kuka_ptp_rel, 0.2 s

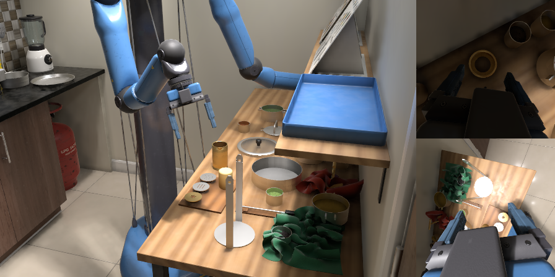R joints -10 8 126 0 -109 34, 507 -140 306, 42 7 -91, -36 -90 -24, 94. L joints 72 16 62 35 -70 -82, 342 638 49, 57 1 -82, 1 -100 0, 89. Torso joints 765. Base. Camera 1414 -647 740, -78 47 -41, 53 85 -2

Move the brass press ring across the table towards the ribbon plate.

L: PTP_REL {A1 -1.02, A2 2.67, A3 -6.17, A4 1.25, A5 3.31, A6 -2.04}
